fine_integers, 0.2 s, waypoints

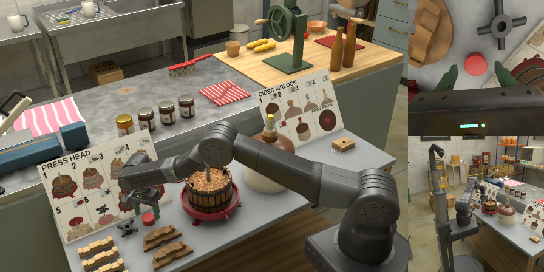R 600 501 801, 0 0 -100, 74 67 0, 72. Base. Camera -474 692 1828, 77 -32 -55, -42 -90 -7
59952,50076,80062,12766,28687,-49,7167,0,0,0

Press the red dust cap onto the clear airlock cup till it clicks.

59958,50035,78153,12764,28686,-42,7167,-8,16,1
